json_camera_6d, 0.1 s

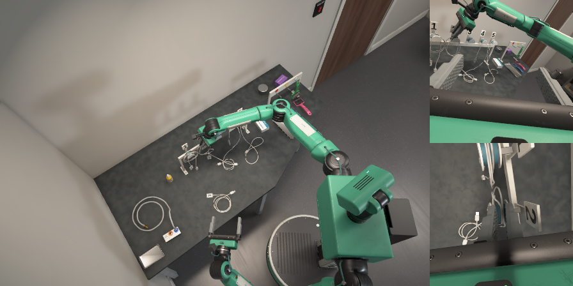R -75 4 1706, -30 43 85, -57 -79 20, 13. L 51 341 1302, 13 -84 52, 94 -5 -33, 110. Camera 2578, -6 -47 -88
{"right": {"position": [-0.075, 0.004, 1.706], "rotation": [-0.762, 0.426, -0.488, -0.573, -0.795, 0.201], "gripper": 0.013}, "left": {"position": [0.051, 0.341, 1.302], "rotation": [-0.307, -0.535, -0.787, 0.942, -0.055, -0.331], "gripper": 0.110}}

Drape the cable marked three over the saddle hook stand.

{"right": {"position": [-0.072, 0.003, 1.695], "rotation": [-0.757, 0.431, -0.491, -0.580, -0.790, 0.200], "gripper": 0.013}, "left": {"position": [0.051, 0.341, 1.302], "rotation": [-0.306, -0.534, -0.788, 0.942, -0.054, -0.330], "gripper": 0.110}}
